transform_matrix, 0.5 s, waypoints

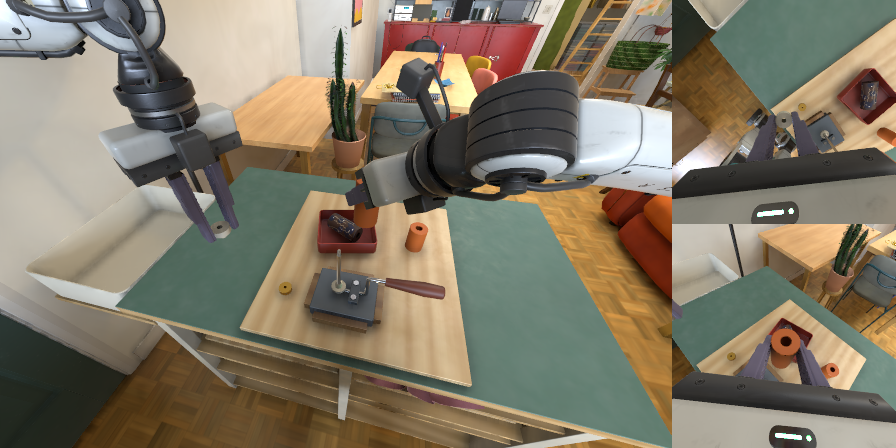R 493 -31 251, 64 33 -69, 46 -89 0, 43. L 419 201 235, 0 0 -100, 78 -62 0, 29. Base. Camera 152 4 503, 72 3 -69, 5 -100 0
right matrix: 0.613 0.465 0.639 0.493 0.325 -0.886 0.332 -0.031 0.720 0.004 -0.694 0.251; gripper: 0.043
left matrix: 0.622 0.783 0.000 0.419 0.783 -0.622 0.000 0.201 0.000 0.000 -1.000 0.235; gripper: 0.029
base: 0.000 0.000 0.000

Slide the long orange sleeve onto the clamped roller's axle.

right matrix: 0.612 0.474 0.633 0.434 0.330 -0.880 0.341 0.015 0.719 0.000 -0.695 0.242; gripper: 0.035
left matrix: 0.621 0.784 0.000 0.419 0.784 -0.621 0.000 0.201 -0.001 0.000 -1.000 0.234; gripper: 0.017
